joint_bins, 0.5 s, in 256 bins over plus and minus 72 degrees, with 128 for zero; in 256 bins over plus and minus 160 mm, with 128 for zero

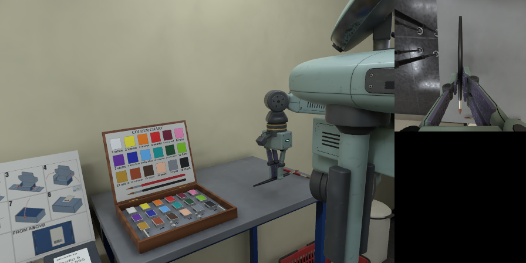R joints 80 106 -60 137 124 -98 143, 496 -30 82, -3 0 -100, 99 16 -3, 9. Torso joints 577. Base. Camera -210 547 422, 90 -38 -20, -39 -92 -6

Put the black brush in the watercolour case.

110 127 128 124 133 123 108 12 128 128 128 128
